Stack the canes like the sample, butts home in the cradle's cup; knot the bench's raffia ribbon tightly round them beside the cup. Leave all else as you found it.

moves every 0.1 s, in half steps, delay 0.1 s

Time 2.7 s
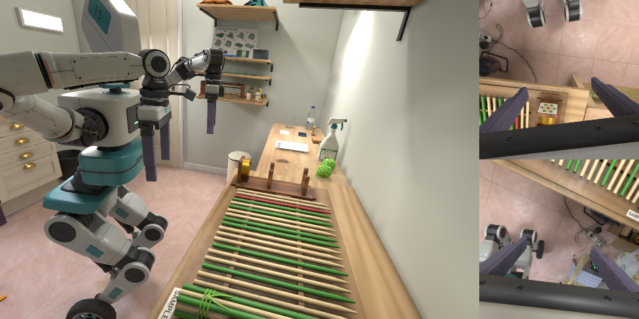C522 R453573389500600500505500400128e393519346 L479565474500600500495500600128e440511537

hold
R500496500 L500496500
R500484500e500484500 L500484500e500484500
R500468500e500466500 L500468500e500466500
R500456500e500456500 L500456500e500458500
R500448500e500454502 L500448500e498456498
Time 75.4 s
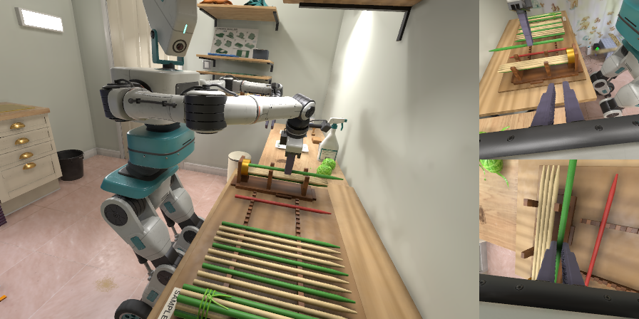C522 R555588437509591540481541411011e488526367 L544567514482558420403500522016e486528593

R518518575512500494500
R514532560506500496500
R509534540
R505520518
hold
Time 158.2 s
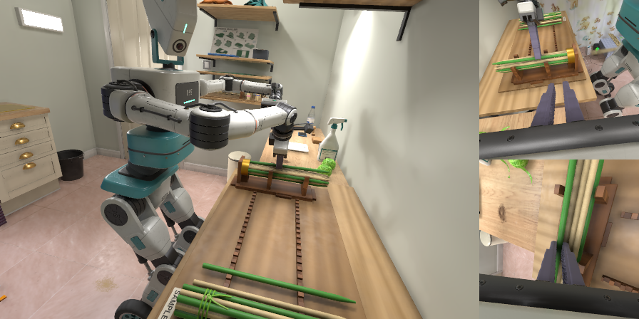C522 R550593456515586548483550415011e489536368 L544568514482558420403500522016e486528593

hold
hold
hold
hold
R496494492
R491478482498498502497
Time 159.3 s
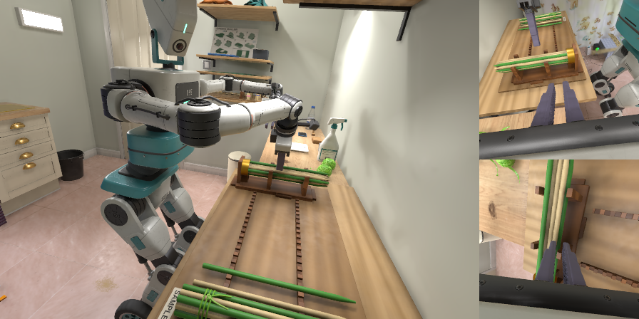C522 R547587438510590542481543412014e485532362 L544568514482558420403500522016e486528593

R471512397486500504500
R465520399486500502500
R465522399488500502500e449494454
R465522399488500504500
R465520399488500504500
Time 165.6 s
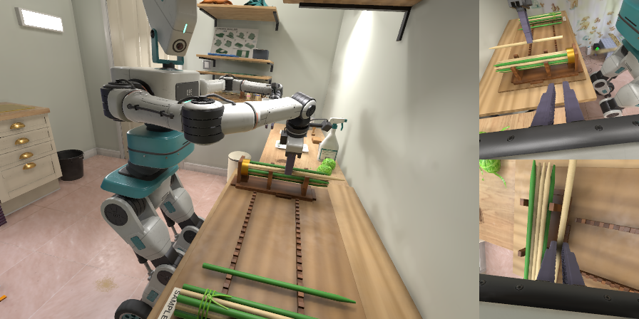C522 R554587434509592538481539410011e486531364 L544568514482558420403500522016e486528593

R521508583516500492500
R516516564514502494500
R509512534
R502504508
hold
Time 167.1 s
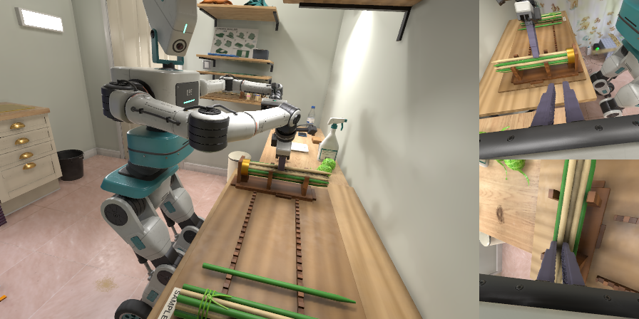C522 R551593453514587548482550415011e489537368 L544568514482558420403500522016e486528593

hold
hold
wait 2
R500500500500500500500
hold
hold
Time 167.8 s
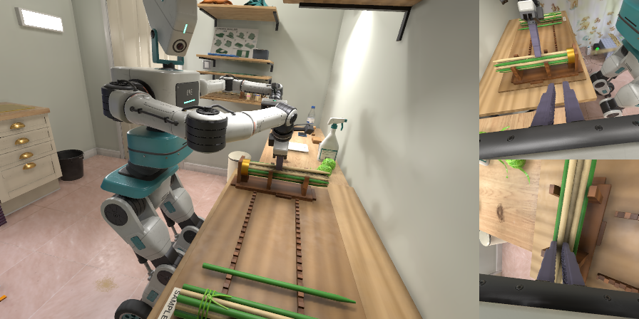C522 R550593453515587548483550415011e488537366 L544568514482558420403500522016e486528593

hold
R500500500500500500506
hold
hold
hold
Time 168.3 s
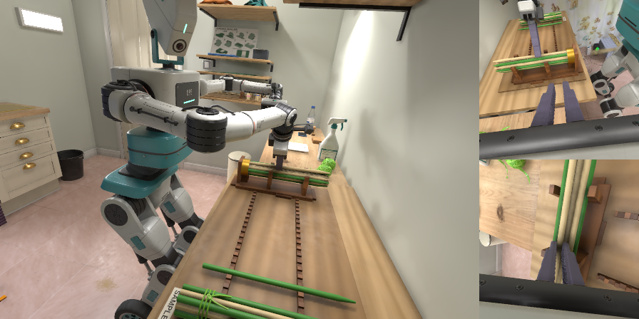C522 R550593453515587548483550415011e488537366 L544568514482558420403500522016e486528593

hold
hold
R496498494
R492484486500498502500
R489474470498498504497
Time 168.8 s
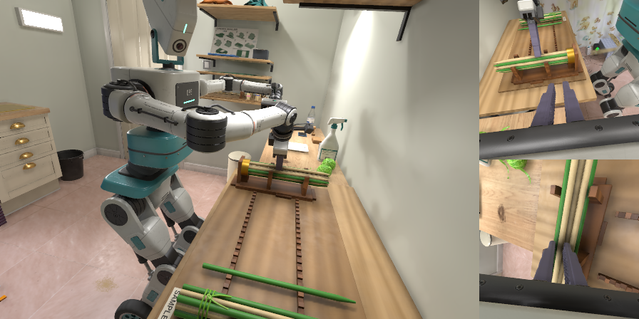C522 R550592453515586548483550415017e488537366 L544568514482558420403500522016e486528593

R492476440492500506500
R489486414486500508500
R485494402484498506500
R479504399484498506500
R471514399486500506500
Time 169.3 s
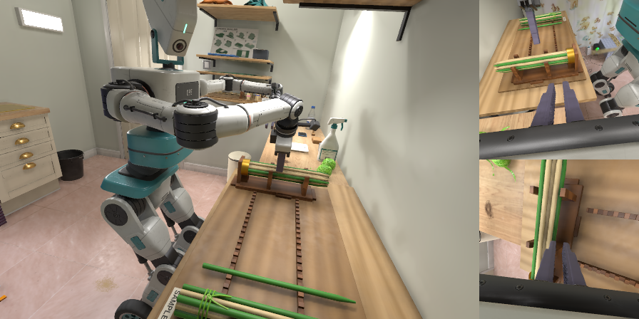C522 R547587437510590542481543412014e482533359 L544568514482557420403500522016e486528593

R465520401486500504500
R463524401486500502500e453494457
R463524401486500502500
R463522401486500504500
R465522403488500504500
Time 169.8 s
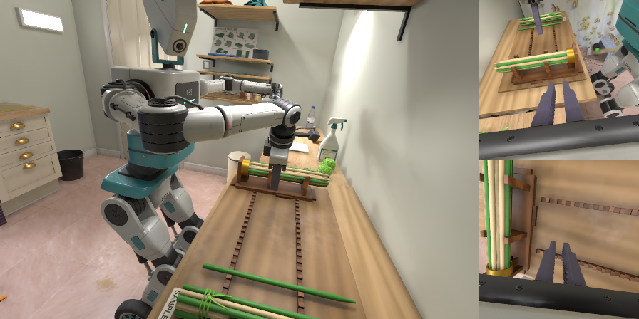C522 R537592407507596529480530407014e470532346 L544568514482557420403500522016e486528593

R465522403488500504500
R463524403486500504500
R463524401486500502500
R465522401486500502500
R465522401486500504500e455496479
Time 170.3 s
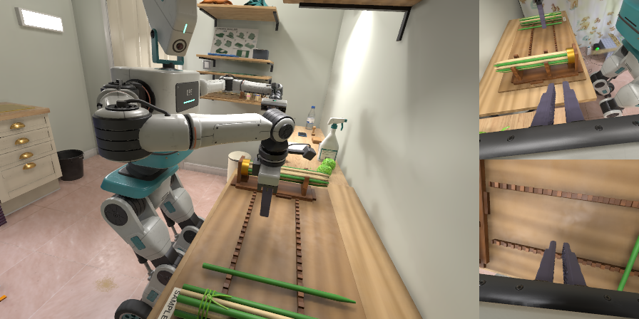C522 R528599379504598517479518404014e456533338 L544568514482557420403500522016e486528593

R465524403486500504500e457496483
R465522403486500502500e458500485
R463522401486500502500
R465522403488500502500
R472518421490500502500
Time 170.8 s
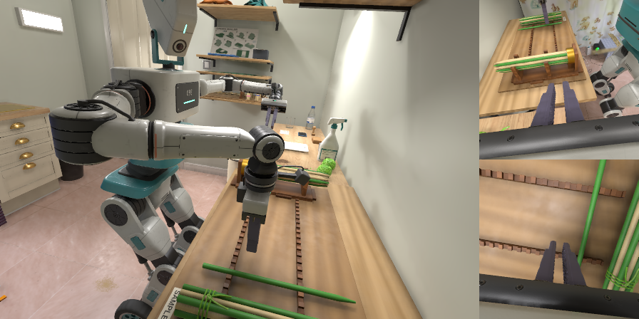C522 R518605352501600505479505402014e443533333 L544568514482558420403500522016e486528593

R485508458494500502500
hold
hold
hold
hold
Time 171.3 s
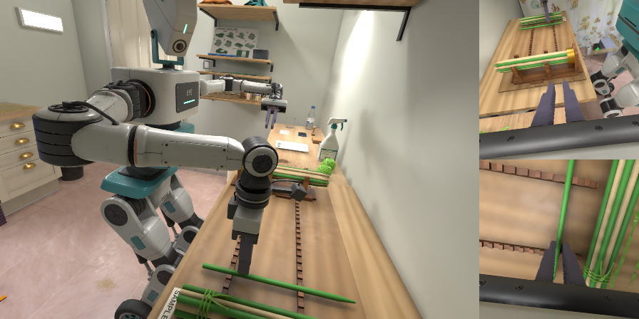C522 R514607341500600500479500402014e439534332 L544568514482558420403500522016e486528593

R526506495
R552512490
R556516490500502500500
R546518493
R528522495
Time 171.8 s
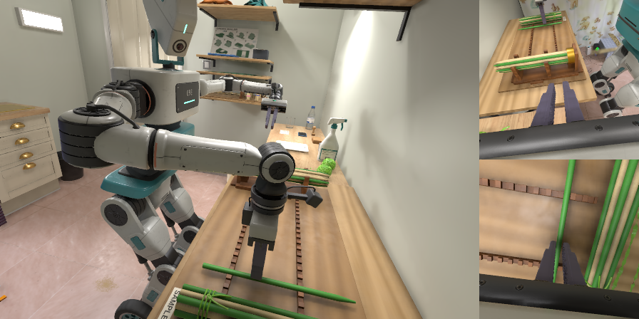C522 R522610339500600501479500402014e448535335 L544568514482558420403500522016e486528593

R510526498
hold
R500504498
hold
R500500500498500500495
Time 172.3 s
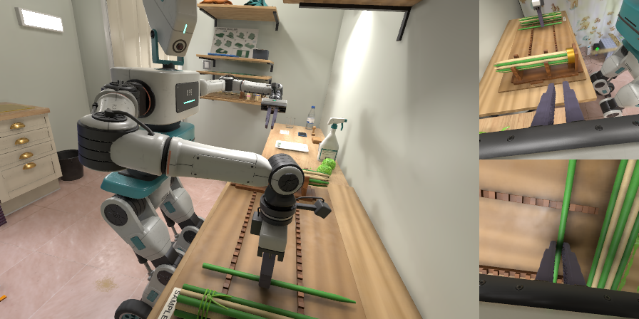C522 R526614339500600500478500402014e452536336 L544568514482558420403500522016e486528593

hold
R500500500500500500500
hold
R500496500
R502474504500500500497
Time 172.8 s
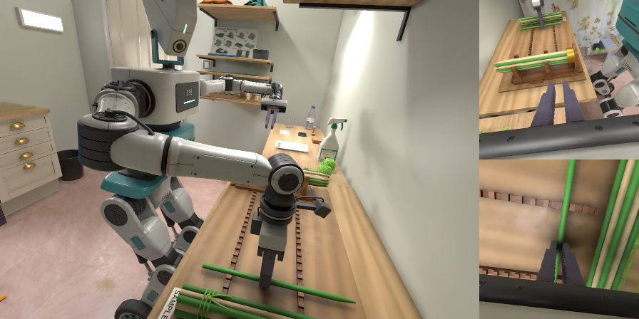C522 R526614339500600500478500402011e452536336 L544568514482558420403500522016e486528593

R506450514
R517442541502500500500
R528448569504500500500e530478511
R533462589508500500500e533484517
R533474599510500498500e533492517
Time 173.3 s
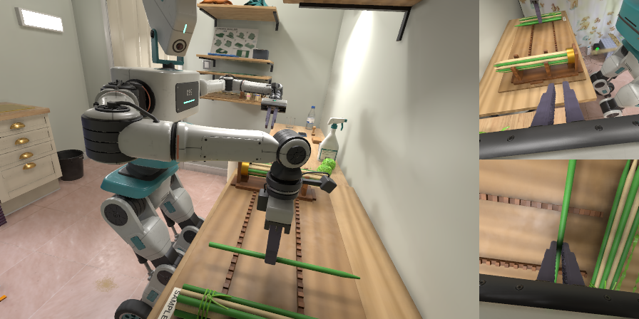C522 R530602347500600501478501402011e455533337 L544567514482558420403500522016e486528593

R531482601512500498500e535494519
R531480603514500498500
R529482603514500498500
R529484603514500496500
R529484601514500496500
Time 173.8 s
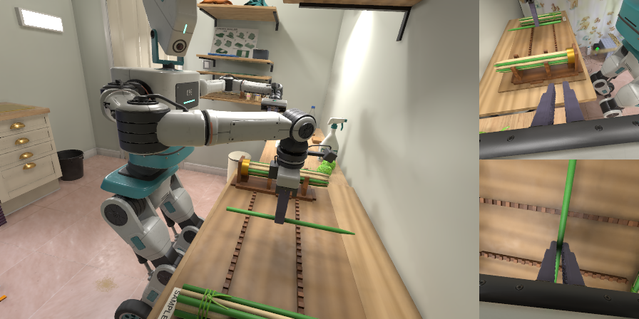C522 R538596376502599512478512403011e465531343 L544568514482558420403500522016e486528593

R531484601514500498500
R531482603514500498500
R531482603514498496500
R531482601514500496500
R529484601514500498500
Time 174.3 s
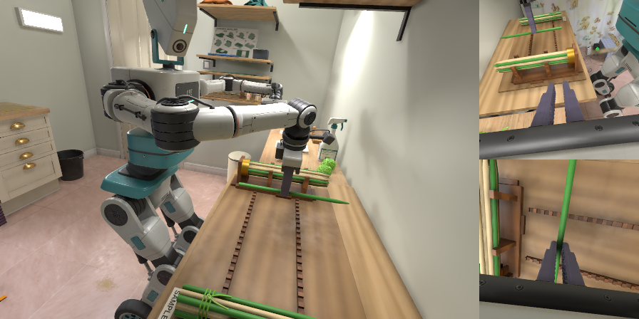C522 R546592404505597525480525405011e477532352 L544568514482558420403500522016e486528593

R529484603514500496500e537496543
R529484603514500496500
R529486601518500493500
R527494601520500491500
R521508587518502491500
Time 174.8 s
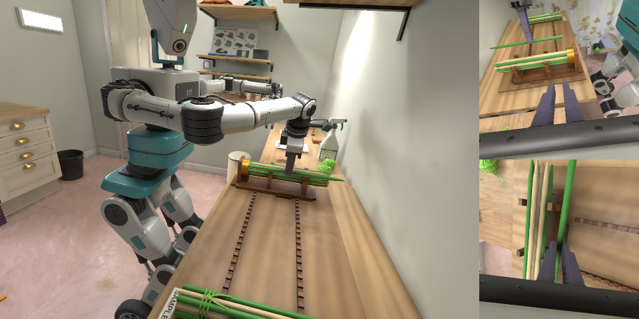C522 R554587433509592538481539410011e487532365 L544568514482558420403500522016e486528593

R516514568516500492500
R507512536510500494500
R502504510
hold
hold
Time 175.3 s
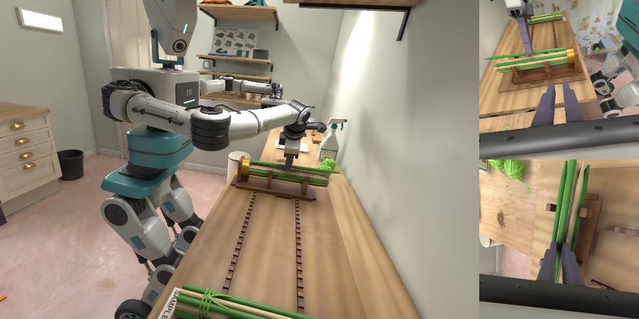C522 R558589448514587548483550415011e490537369 L544568514482558420403500522016e486528593

hold
hold
R500512498
R500524498
R496518500
R492504502
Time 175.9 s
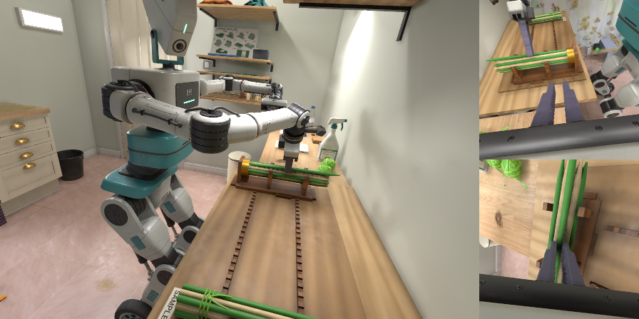C522 R557593448514587548483550415011e489538369 L544568514482558420403500522016e486528593

R480500505
R468500507
R464500507
R466500507
R480500505
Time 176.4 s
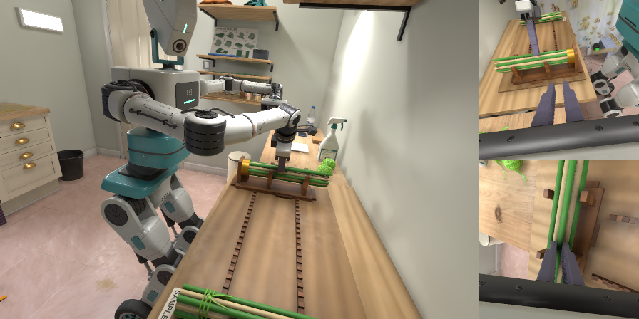C522 R550593449514587548483550415011e487538366 L544568514482558420403500522016e486528593

R494500502
hold
hold
R500500500500500500500
hold
hold
hold
R498500500500500500506
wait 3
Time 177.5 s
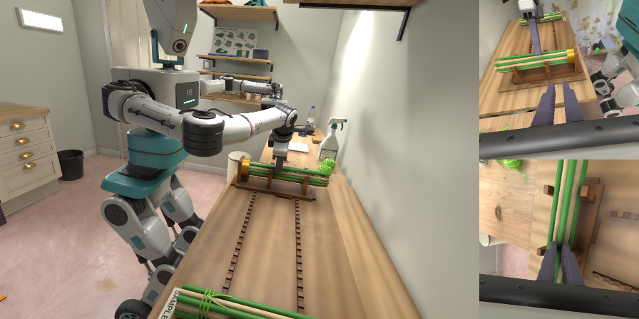C522 R549593450515587548482550415011e486538364 L544568514482558420403500522016e486528593

hold
hold
R500494498
R496480490500498502500
R491470472498498504511
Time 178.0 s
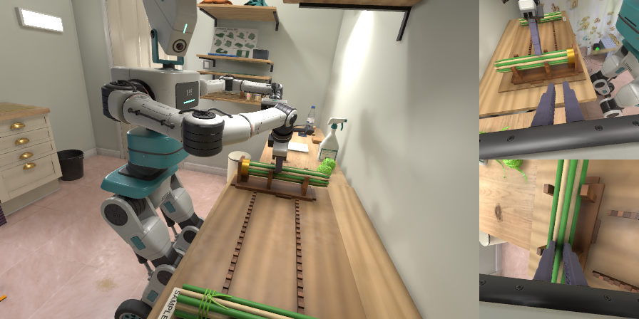C522 R549592449515587548482550415017e486538364 L544568514482558420403500522016e486528593

R492476444492500506500
R492486418486500506500
R485492406484502508500
R475496401486504508500
R467504401488504506500
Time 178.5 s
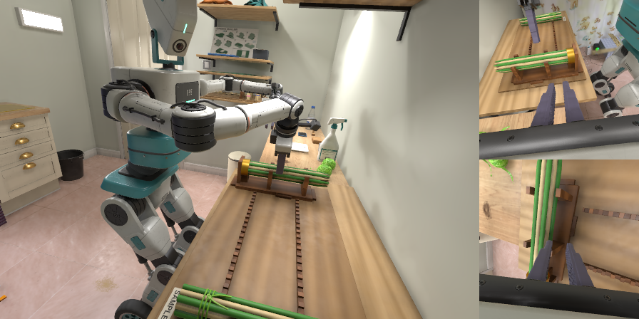C522 R547587435510590541480543412028e482533358 L544568514482558420403500522016e486528593

R465506403488506504500
R465506403488508504500
R465506403488506504500e447488460
R463508403490506504500
R463508403490508504500
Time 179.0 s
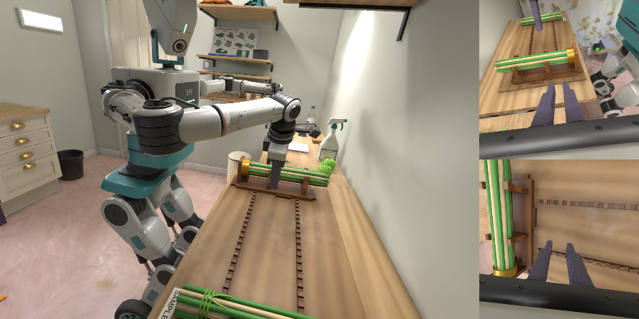C522 R537588405508595529473530409028e468532345 L544568514482557420403500522016e486528593

R465508403488508504500
R465506403488506504500
R465506403490506506500
R465506403490508506500
R465508403488508504500
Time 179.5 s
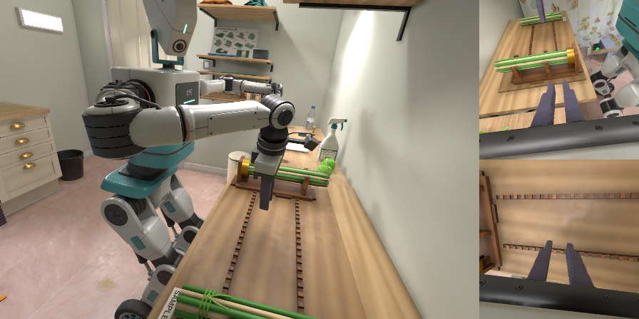C522 R527590378506598520466521408028e454531337 L544568514482557420403500522016e486528593

R463508403488506504500
R463508401488506504500e456496487
R465506403490508504500e458494489
R465506403490508504500e464498491
R465508403488508504500e466502493
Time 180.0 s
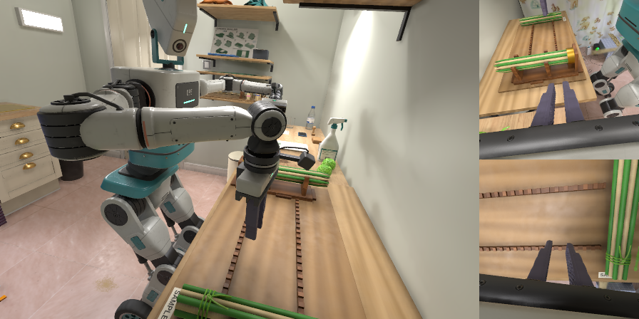C522 R517592350503599510459510410028e441531333 L544567514482558420403500522016e486528593

R465508403488508504500e470500495
R465508403490508504500
R467510403494506502500
R465512403496506502500
R467514401496508500500
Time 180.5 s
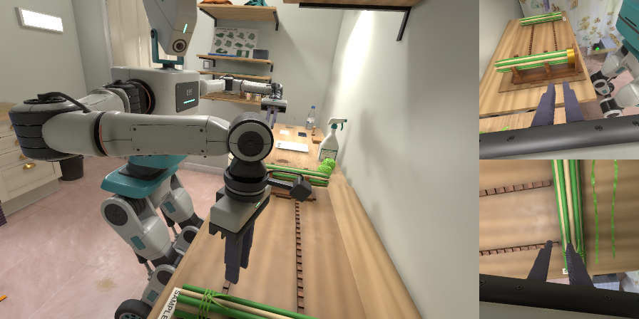C522 R508594323500600502452502412028e433531331 L544568514482558420403500522016e486528593

R471524409498508500500
R478544429498506500500
R484562450498504500500
R493570470
R498562486
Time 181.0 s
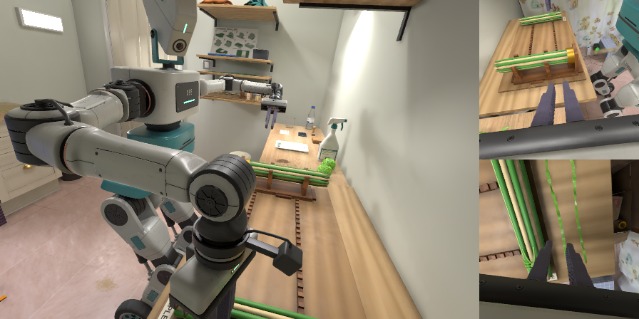C522 R501602302500600501447500415028e432534331 L544568514482558420403500522016e486528593

R500532496
R500508500
hold
hold
R502518502500504500500
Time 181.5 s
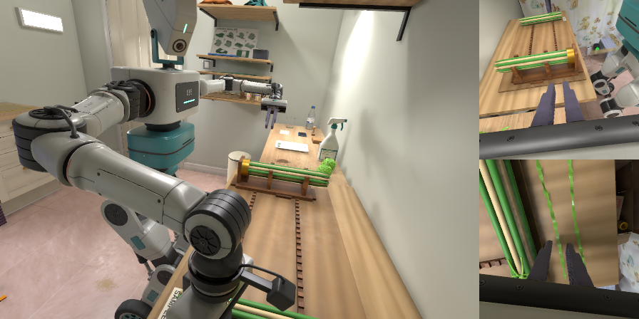C522 R500612299500600500447500415028e433536331 L544568514482558420403500522016e486528593

R502536504500508500500
R502536504
R502526502
R500514500
hold
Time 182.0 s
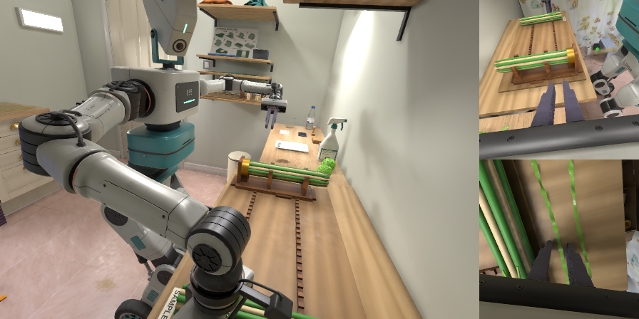C522 R501619300500600500444500417028e434538332 L544568514482558420403500522016e486528593

R500500500
R500500500500500500472
hold
hold
hold
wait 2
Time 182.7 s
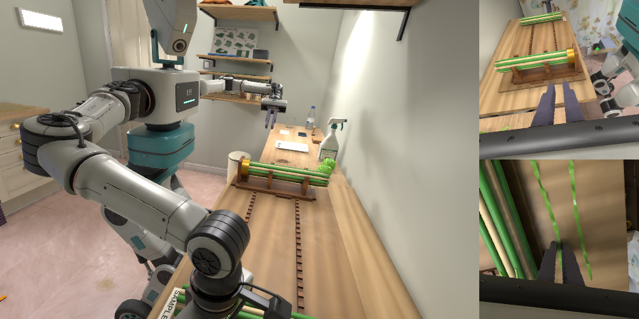C522 R501620300500600500444500417003e434538332 L544568514482558420403500522016e486528593

R500494500
R504468502500502500500
R510438506500506500500
R526422515500516500500e512474500
R545418527500526500500
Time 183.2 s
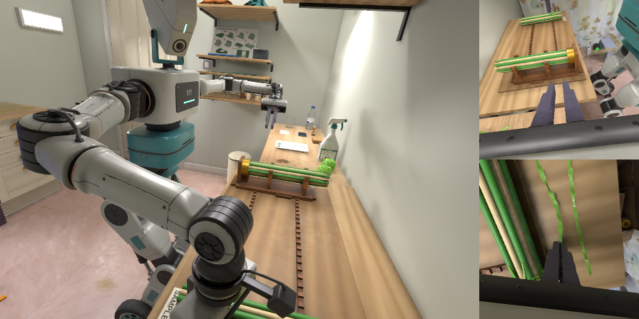C522 R502613301500600500442500419003e434536331 L544568514482558420403500522016e486528593

R557422536500530502500
R563430544500534502500
R566446556500536500500
R566462566500536500500
R562474574502536500500
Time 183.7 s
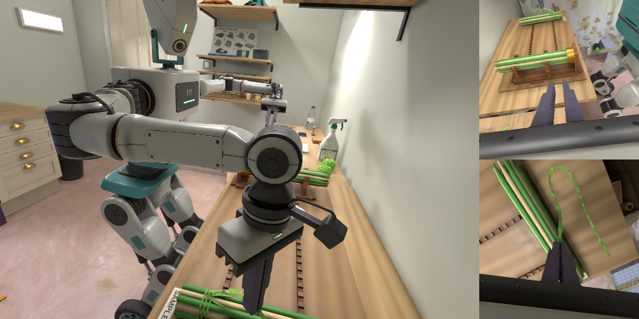C522 R517593312500600500421500439003e446530334 L544568514482558420403500522016e486528593

R554482580502536500500
R541492589504536500500
R529500597508536500500
R517508604512534500500
R507512606512532500500
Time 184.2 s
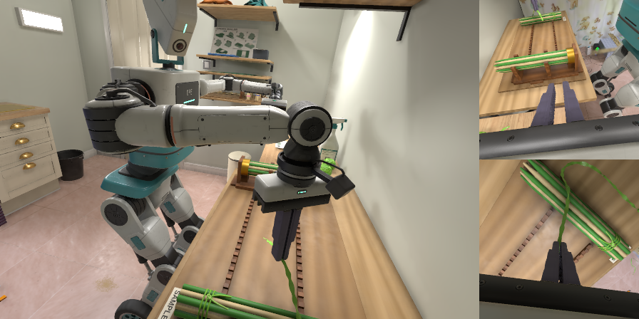C522 R530589335500600503405500470003e456529338 L544568514482558420403500523016e486528593

R503514606512532500500e500502500
R501516606512532500500
R499516606512530502500
R495516606512528502500
R491514604514524500500
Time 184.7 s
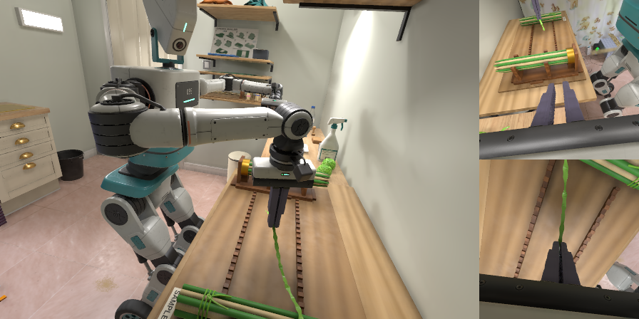C522 R531593362502599511400502497003e457531339 L544568514482558420403500523016e486527593

R483512603514518500500
R473510601514514500500
R467510601514510500500e498504498
R465508599514508500500
R465508599514506500500
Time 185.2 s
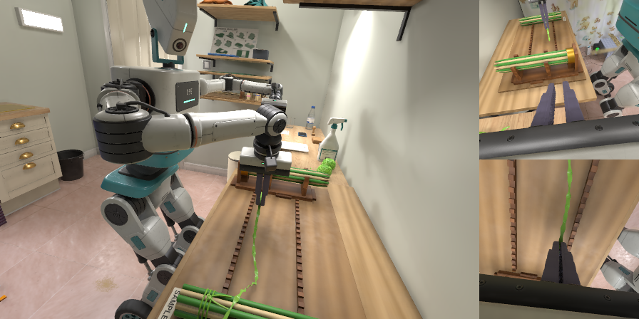C522 R525597394505597524401501516003e457534339 L544568514482558420403500523016e486528593

R467508595514506498500
R470508583512504500500
R481504549508502500500
R494502516
hold
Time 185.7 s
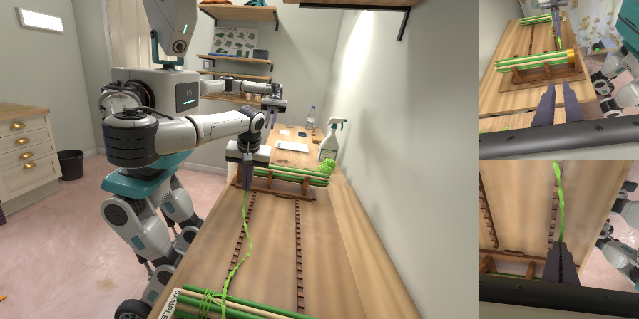C522 R517598416507594533402500521003e459536340 L544568514482558420403500522016e486528593

hold
hold
hold
hold
hold
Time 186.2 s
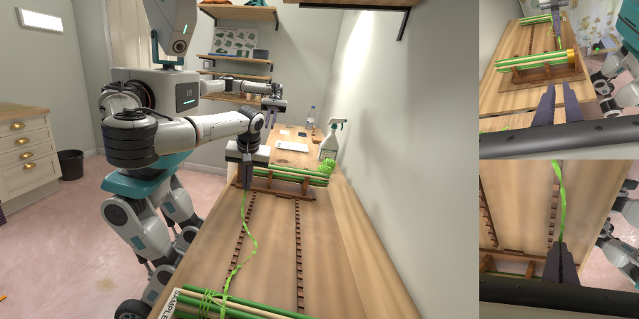C522 R517598416507594534402500521003e459536340 L544568514482558420403500522016e486528593

R505512526 L487528472506500498504
R510526552 L472556445512500498500
R512538554 L466568433514498498500
R509542546 L466570431514498496500
R509534548502500498500 L466572429512500496500e520496487
